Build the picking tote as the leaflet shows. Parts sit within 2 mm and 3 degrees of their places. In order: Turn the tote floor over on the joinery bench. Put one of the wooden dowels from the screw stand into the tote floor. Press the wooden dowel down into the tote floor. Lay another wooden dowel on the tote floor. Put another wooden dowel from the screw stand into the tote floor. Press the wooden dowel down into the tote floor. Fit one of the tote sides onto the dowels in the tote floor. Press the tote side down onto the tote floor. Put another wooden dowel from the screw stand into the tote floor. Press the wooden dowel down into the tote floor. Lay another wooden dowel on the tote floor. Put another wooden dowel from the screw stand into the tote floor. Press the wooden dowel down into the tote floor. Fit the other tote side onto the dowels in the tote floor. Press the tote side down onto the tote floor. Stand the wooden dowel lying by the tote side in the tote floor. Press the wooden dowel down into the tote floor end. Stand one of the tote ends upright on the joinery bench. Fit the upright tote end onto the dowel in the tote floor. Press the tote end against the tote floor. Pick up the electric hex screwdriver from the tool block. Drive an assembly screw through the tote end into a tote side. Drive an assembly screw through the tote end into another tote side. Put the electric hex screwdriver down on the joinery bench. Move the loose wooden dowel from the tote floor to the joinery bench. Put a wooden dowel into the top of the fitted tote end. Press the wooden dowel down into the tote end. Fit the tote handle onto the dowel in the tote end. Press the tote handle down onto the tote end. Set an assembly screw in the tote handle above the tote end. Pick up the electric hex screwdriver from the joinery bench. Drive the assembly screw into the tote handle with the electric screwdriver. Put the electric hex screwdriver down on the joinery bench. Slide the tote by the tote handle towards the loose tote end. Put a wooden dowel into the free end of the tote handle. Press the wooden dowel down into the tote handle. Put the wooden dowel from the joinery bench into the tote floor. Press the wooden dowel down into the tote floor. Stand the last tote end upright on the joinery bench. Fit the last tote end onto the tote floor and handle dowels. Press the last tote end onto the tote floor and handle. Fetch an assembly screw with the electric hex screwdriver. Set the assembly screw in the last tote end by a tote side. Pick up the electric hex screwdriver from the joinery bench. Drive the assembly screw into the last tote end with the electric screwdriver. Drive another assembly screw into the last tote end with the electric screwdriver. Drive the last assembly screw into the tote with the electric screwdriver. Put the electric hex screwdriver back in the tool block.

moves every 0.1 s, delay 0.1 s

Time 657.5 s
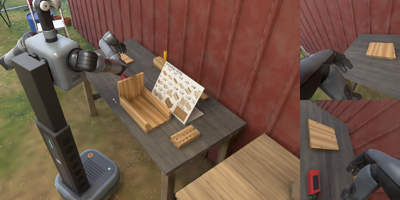C541 R439749674526597495518500598043t516517624i526576625m506576624r485576621e450709566 L314756695544590497480507402064t517494623i527413625m506413624r484413621e269710585

hold
hold
Rt500496501i500506501m500493497r500498499
Rt500486501i501516501m500479485r501483492
Rt500476500i502524500m500470466r502466471
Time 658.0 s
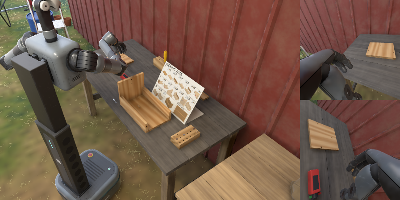C541 R439749674526597495518500598045t516515624i527580626m506572622r485574620e450709566 L314756695544590497480507402064t517494623i527413625m506413624r484413621e269710585

Rt500475498i502522498m500477459r502468454
Rm500489472r501483460
Rm500498485r500499479
Rm500500493r500499493
Rr500500495
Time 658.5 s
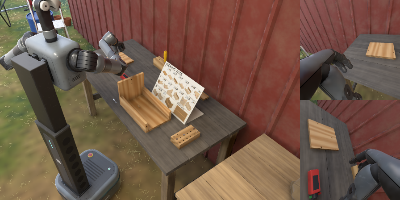C541 R438749674526597495518500598070t516488622i529605624m506544578r487540571e450709566 L314756695544590497480507402064t517494623i527413625m506413624r484413621e269710585

Rr500500496
hold
hold
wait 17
R504492491499494501500t500510502i499492502e514499491
R507484481499488501500t501515501i499486501e527498483
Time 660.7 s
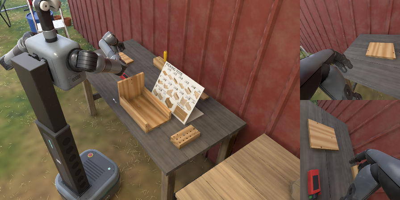C541 R438749674526597495518500598071t516487622i529605624m506544575r487540567e450709566 L314756695544590497480507402064t517494623i527413625m506413624r484413621e269710585

R509480477499485501500t501516497i499485499
R509481477498485502500t500512493i499490495
R508483479498487502500t500512486i499490488
R506485482498488501500t500511487i499489486
R505487484498488501500t500510492i499489490
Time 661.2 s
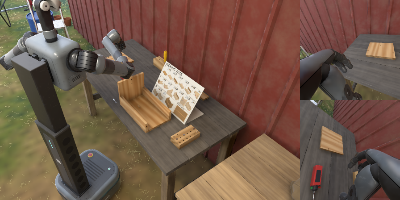C541 R443740663524597500493502600038t517510616i527584619m506544575r487540567e463709556 L314756695544590497480507402064t517494623i527413625m506413624r484413621e269710585

R506489484498489501500t500510497i499490496
R507490482498488502500t500511499i499490499
R508491480498487502500i499492499
R508492480498487501500t501505498i500493497m500500499r500500499
R508493479498486501500t500495500i500498500m500500501r500500501
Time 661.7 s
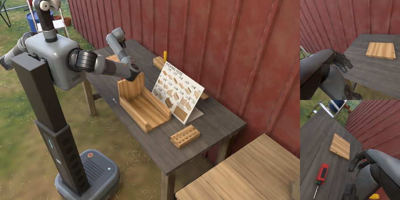C541 R446734654521598502470504595014t517526608i526568609m506544575r487540567e471707548 L314756695544590497480507402064t517494623i527413625m506413624r484413621e269710585

R508494478498485502500t500498500i500498500r500500501
R508495478497485502500t500500501i500499501m500500501
R509497476497484502500t500503500
R510497475497483502500t500504500r500500499
R511498474497483502500t500510497i499490496m500500498r500500498
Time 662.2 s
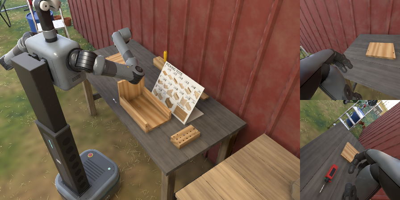C541 R450731642518598504444507583012t518526608i526564609m506544575r487540567e478705538 L314756695544590497480507402064t517494623i527413625m506413624r484413621e269710585

R510499474498482502500t500501500i500499500m500500499r500500499
R510500474498482502500t500504499i500496499
R509502475497483502500t499497501i500505502m500500501r500500501
R509504476497484502500
R509506477497484502500t500498501
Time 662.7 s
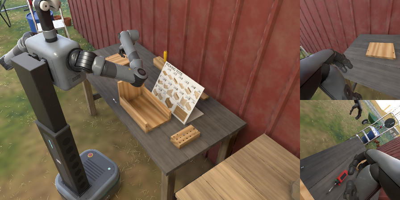C541 R455731627513599506420507559004t518532607i525560608m506544574r487540566e483702528 L314756695544590497480507402064t517494623i527413625m506413624r484413621e269710585

R509508479497485502500
R509510480498486502500
R507513480498487501500
R507515481498488501500
R507517483498488501500
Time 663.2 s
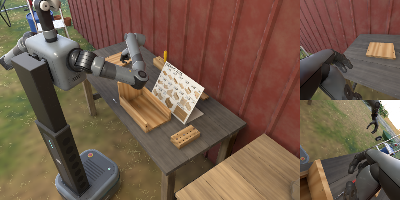C541 R460736616508600505406506534008t517530608i525563609m506544575r487540567e484701521 L314756695544590497480507402064t517494623i527413625m506413624r484413621e269710585

R506519484498488501500
R505520485498489501500
R505523486498491501500
R506526487499491501500
R505527487499491501500
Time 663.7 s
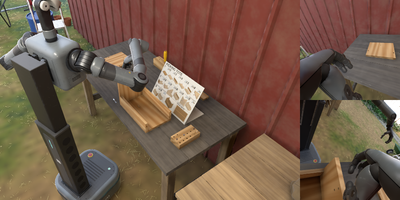C541 R463746607505600504401505514008t517530608i525563609m506544575r487540567e484703518 L314756695544590497480507402064t517494623i527413625m506413624r484413621e269710585

R504530488499492501500
R504535489499492500500
R505538488499492500500
R505540487499492501500
R505540487499492501500
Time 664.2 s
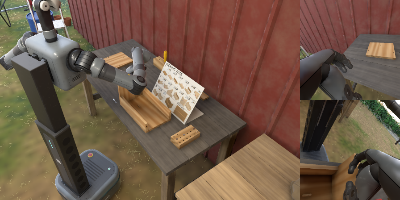C541 R466764600503600503400503497008t517530608i525563609m506544575r487540567e481707516 L314756695544590497480507402064t517494623i527413625m506413624r484413621e269710585

R505540488499491500500
R505540487499491500500
R504540487499491501500
R505540487499491501500
R505537489499492500500
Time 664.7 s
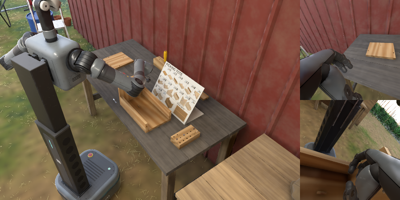C541 R468787593500600501402501481008t517530608i525563609m506544575r487540567e477713519 L314756695544590497480507402064t517494623i527413625m506413624r484413621e269710585

R502522493499495500500
R501507498
R500500500
hold
R501500500
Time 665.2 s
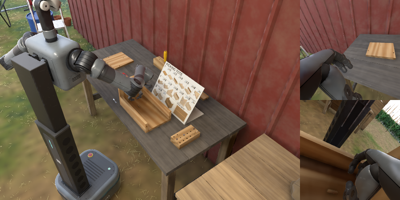C541 R470797590500600500404500473008t517530608i525563609m506544575r487540567e475715522 L314756695544590497480507402064t517494623i527413625m506413624r484413621e269710585

R507503502500503500500
R512507504500505500500
R510512503500504500500
R506516502500503500500
R502518501
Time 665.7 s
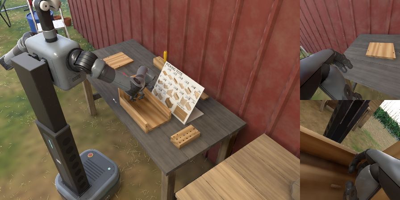C541 R473800591500600500403500478008t517530608i525563609m506544575r487540567e474716524 L314756695544590497480507402064t517494623i527413625m506413624r484413621e269710585

R500520500
R500519499
R500517500
R500514500
R500510500
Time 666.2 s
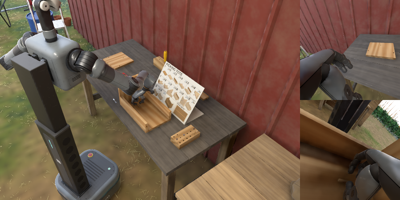C541 R474810591500600499402499479008t517530608i525563609m506544575r487540567e470718530 L314756695544590497480507402064t517494623i527413625m506413624r484413621e269710585

R500508500
R500507500
hold
R500501500
Rt500504500i500498500
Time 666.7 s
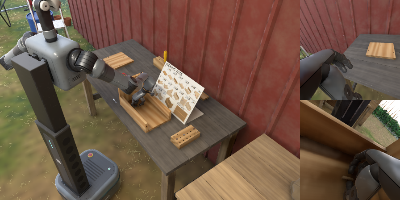C541 R474815591500600500402500479008t517530608i525563609m506544575r487540567e468719533 L314756695544590497480507402064t517494623i527413625m506413624r484413621e269710585

Rt500506500i500495500
hold
Ri500495500
Rt500502500i500495500
Rt500502500i500495500
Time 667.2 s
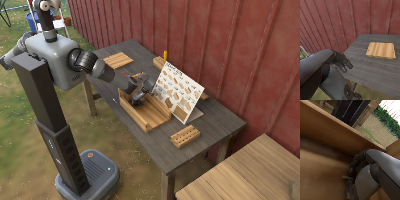C541 R474815591500600500402500479000t517535608i525558609m506544575r487540567e468719533 L314756695544590497480507402064t517494623i527413625m506413624r484413621e269710585

Rt500503500i500495500
Rt500499500i500499500
Rt500502498i500498498m500500498r500500499
Rt501503498i500497497m500500497r500500497
Rt501504498i500496497m500500497
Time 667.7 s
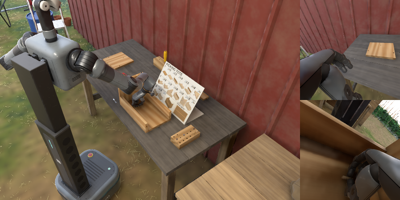C541 R474815591500600500402500479000t517536608i525554609m506544575r487540567e468719533 L314756695544590497480507402064t517494623i527413625m506413624r484413621e269710585

Ri500496498m500500497r500500497
Rm500500497r500500497
Rm500500497r500500497
Rm500500497r500500497
hold
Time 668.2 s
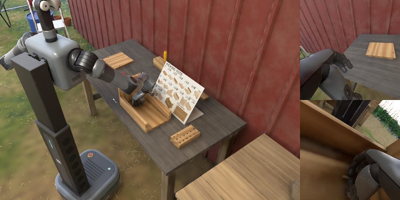C541 R474815591500600500402500479000t518536607i525554609m506544570r487540562e468719533 L314756695544590497480507402064t517494623i527413625m506413624r484413621e269710585

Rm500500497r500501498
hold
hold
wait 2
R500497500r500501499
R500495500
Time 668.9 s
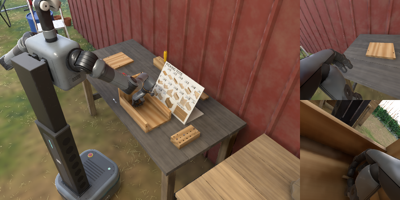C541 R474815591500600500402500479000t518536607i525554609m506544566r487541559e468719533 L314756695544590497480507402064t517494623i527413625m506413624r484413621e269710585

R500493500
R500493500
R500493500
R500493500
R500491500
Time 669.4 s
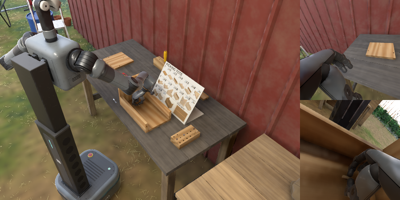C541 R474811591500600500402500479000t518536607i525554609m506544566r487542558e469719531 L314756695544590497480507402064t517494623i527413625m506413624r484413621e269710585

R500489499e508495492
R500488499e508494492
R500488500
R500493500
R500498500
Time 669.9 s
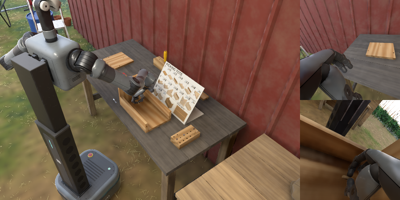C541 R474805591500600500402500479000t518536607i525554609m506544566r487542558e473717527 L314756695544590497480507402064t517494623i527413625m506413624r484413621e269710585

hold
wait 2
Li500499500
Lt516492502i501490499m500496501r500499500
Lt544468494i503473493m500482501r499490500
Lt554444478i505457482m500461496r497473496
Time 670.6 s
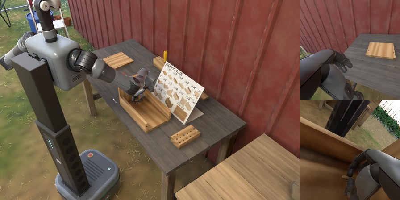C541 R474805591500600500402500479000t518536607i525554609m506544566r487542558e473716527 L314756695544590497480507402065t527490625i528407624m506410625r484412621e269710585

Lt536428460i504462480m500446481r495454484
Lt500433457i503473480m500456477r496460482
Lr498478486
Li500496496m500495496r499491492
Lt493497500i498515511m500510508
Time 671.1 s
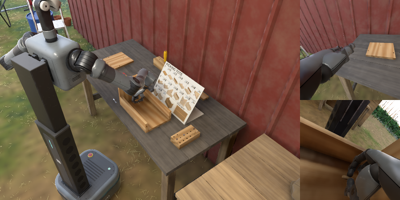C541 R474805591500600500402500479000t518536607i525554609m506544566r487542558e473716527 L314756695544590497480507402030t565402576i533360599m506350604r479362604e269710585

Lt498510511i493566518m500550522r502522513
Lt494522519i492593487m500595500r507577513
Lt482530522i494575454m500592458r508599474
Rt500503499i500495497 Lt479522514i498533453m500556444r505571445
Lt485514507r501526447
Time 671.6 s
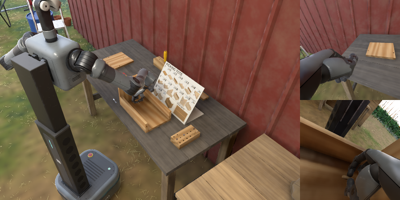C541 R474805591500600500402500479000t518536607i525554609m506544566r487542558e473716527 L314756695544590497480507402000t550424597i524458581m506455592r487453598e269710585

Lm500502487
Lt497503501m500500493
R500499500500501500500 L504500498500501500500t497503502i500500498m500499495
R500493501500508500500 L521502490501505501500t497502502i500500498
R499487502501515500500 L538504481501509502500t498502501i500500498
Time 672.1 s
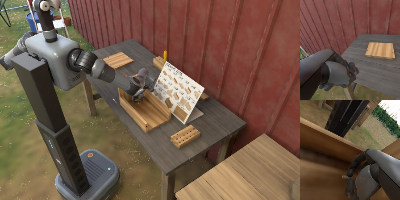C541 R474804591500600500402500481000t517536607i525554609m506544566r487542558e473716527 L315756695543590497478507403000t540434601i525458569m506460565r487463560e269710585

R499485503501519500500 L547504476501512502500i500500498
R499485502500519500500 L549504474501512502500
R499484503500519500500 L548504475501512502500t499500499i500500498
R498484503500519500500 L547505476501512502500t498499499i500500498
R498484503501519500500 L547505476501512501500i500500498
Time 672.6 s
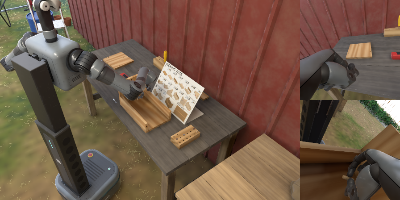C541 R473796593500600500401501516000t517536607i525554609m506544566r487542558e475716516 L341759681538592490458507410000t538436602i525458567m506460565r487463560e270713585

R499485503501519500500 L548504476501512501500t499499500i500500498
R499485503500519500500 L548504476501512502500
R499485503500519500500 L548505476501512502500i500500498
R499485503501519500500 L548505476501512502500t500499499
R498485503501519500500 L548504476501512502500
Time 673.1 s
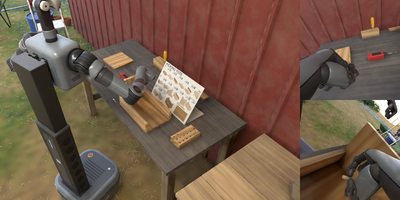C541 R472788595501600500414501551000t517536607i525554609m506544566r487542558e475714504 L367762668532593483438507422000t538437602i525457565m506460565r487463560e275717591

R498485503500518500500 L547504476501512502500
R498486503500518500500 L548505475501512501500
R499487503501519500500 L548505475501512501500
R498489503501519500500 L548505476501512502500t499499500
R498489503500519500500 L548504476501512502500
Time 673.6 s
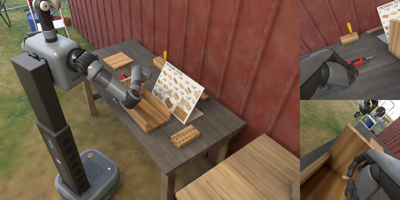C541 R471780596501600500437501578000t517536607i525554609m506544566r487542558e474713495 L394764655524595479422506438000t538437602i525457565m506460565r487463560e287724600

R498490503500519500500 L547504476501512501500
R499490503500519500500 L547504476501512502500
R498490503500519500500 L548505475501512502500
R499492502500519500500 L548504475501512501500
R499493502501519500500 L548504475501512501500
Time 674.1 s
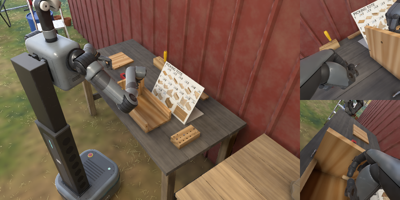C541 R471774598501600500469501595000t517536607i525554609m506544566r487542558e470715489 L420767642515596476409503458000t537437603i525457565m506460565r487463560e305730611

R498493503501519500500 L548504475502511502500
R498494503500519500500 L548505475502511502500
R498495503500519500500 L547505476501512502500
R498495503500519500500 L543504478501511501500
R498496503500519499500 L527502486501507500500
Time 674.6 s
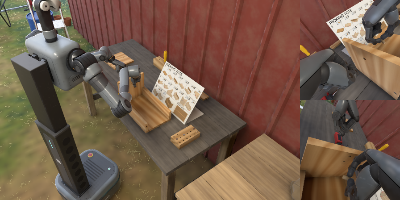C541 R470771600501600500505500600000t517536607i525554609m506544566r487542558e461722487 L446770628505597476402500479000t537437603i525457565m506460565r487463560e330731617

R498497503500519499500 L508500495500502500500
R497497503500519500500
R497497504500518500500 L498499501
R498499503500518499500
R499500503500519499500
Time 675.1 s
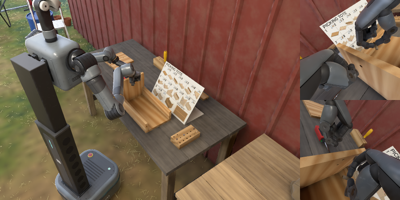C541 R469769602501600499540500592000t517536607i525554609m506544566r487542558e451731490 L450770626504597476401500483000t537437602i525457565m506460565r487463560e337730618

R499500503500519500500
R498500503500519500500
R498500503500519499500
R498500503500519499500
R498500504500519500500
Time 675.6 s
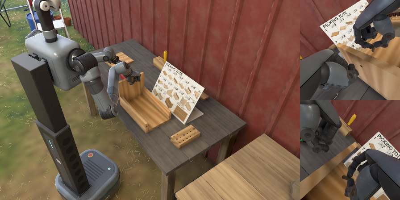C541 R468769603501600499570500571000t517536607i525554609m506544566r487542558e441737497 L451770626504597476401500483000t537437602i525457565m506460565r487463560e337730618

R498500504500519500500
R499500503500518499500
R499500503500518499500
R498500503500519500500e491503519
R498500503500518500500e498501517
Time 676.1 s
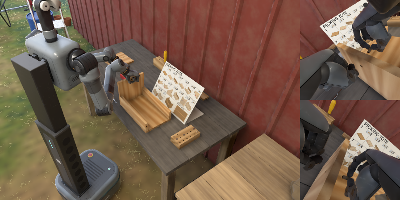C541 R468769605501600499591499542000t517536607i525554609m506544566r487542558e432740506 L451770626504597476401500483000t537437602i525457565m506460565r487463560e337730618

R499500502500511500500
hold
hold
hold
R501500503500498500500 L503501498
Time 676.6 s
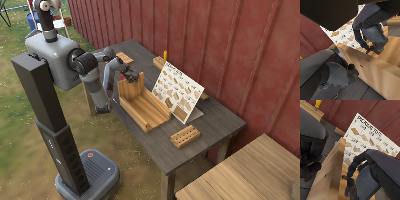C541 R467769605501600499596500529000t517536607i525554609m506544566r487542558e431741511 L451770626504597476401500483000t537437602i525457565m506460565r487463560e337730618

R502500506500497500500 L505502496
R501500507 L506502495500500499500
R499500505501499500500 L506501494
R498500502 L505501494
L505501495
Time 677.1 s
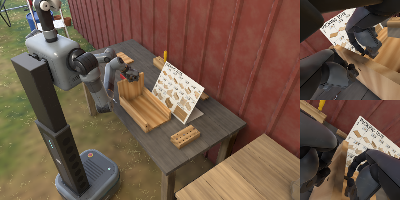C541 R467769608501600500595499532000t517536607i525554609m506544566r487542558e432741513 L453771624505597476401501483000t537437602i525457565m506460565r487463560e339730617

L504501497
hold
hold
L499500500
R499500500
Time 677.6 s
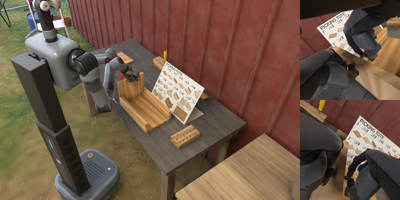C541 R467769608501600500595499532000t517536607i525554609m506544566r487542558e432741513 L455772623505597476401501483000t537437603i525457565m506460565r487463560e340731617

R499500501e506499500
R499501502e510498500
hold
hold
hold
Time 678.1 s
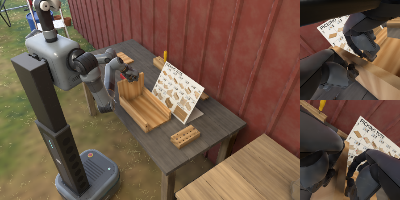C541 R467769609501600500595499532000t517536607i525554609m506544566r487542558e435740513 L455772623505597476401501483000t537437603i525457565m506460565r487463560e340731617

hold
R499500500
hold
R500500500
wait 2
L497500504
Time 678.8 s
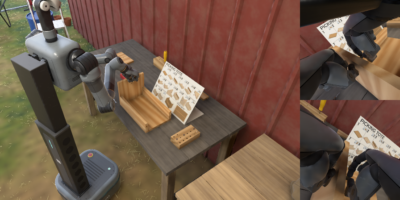C541 R467769609501600500595499532000t517536607i525554609m506544566r487542558e435740513 L455772623505597476401501483000t537437603i525457565m506460565r487463560e340731617

L494500509
L493500511
L493500509
R499500501 L496500506
R498499502
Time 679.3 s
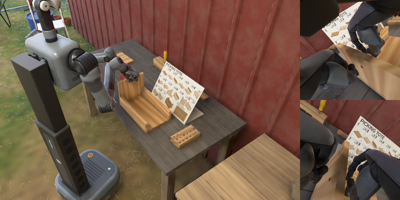C541 R467769609501600500595499532000t517536607i525554609m506544566r487542558e435740513 L451772627505597476401501483000t537437603i525457565m506460565r487463560e338730618

R498499503 L500499500
R498500503
Rt503503499
R498500502
hold
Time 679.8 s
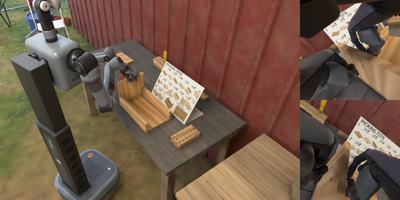C541 R466769610501600500595499532000t517536608i525554609m506544566r487542558e434740514 L452771627505597476401501483000t537437603i525457565m506460565r487463560e338730618

hold
hold
hold
L500501500
L500501501
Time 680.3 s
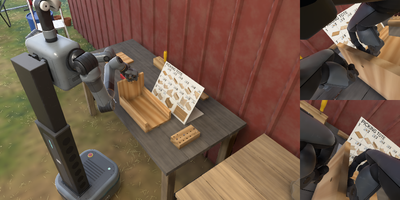C541 R466769610501600500595499532000t518536608i525554609m506544566r487542558e434740514 L451771627505597476401501483000t537437603i525457565m506460565r487463560e338730618

hold
hold
hold
R502500498
R503500496
R503500495
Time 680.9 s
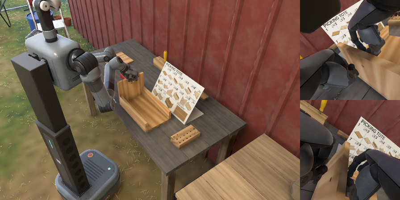C541 R466769610501600500595499532000t518536608i525554609m506544566r487542558e434740514 L451772628505597476401501483000t537437603i525457565m506460565r487463560e338730618

R503500495
hold
hold
hold
R500500501500498500500
R499500501500497500500
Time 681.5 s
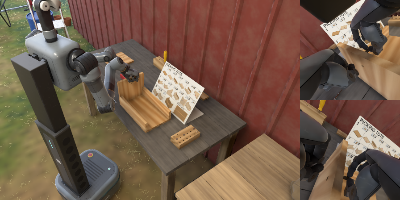C541 R467769608501600500595499532000t518536608i525554609m506544566r487542558e435740512 L451772628505597476401501483000t537437603i525457565m506460565r487463560e338730618

R499499501500496500500
R499499502500496500500
R498500502
R498500502
R499500502
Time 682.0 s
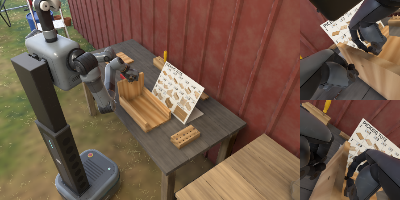C541 R467769609501600500593499538000t518536608i525554609m506544566r487542558e435740511 L451772627505597476401501483000t537437603i525457565m506460565r487463560e338730618

R499500502t500504499
hold
hold
hold
R499499500
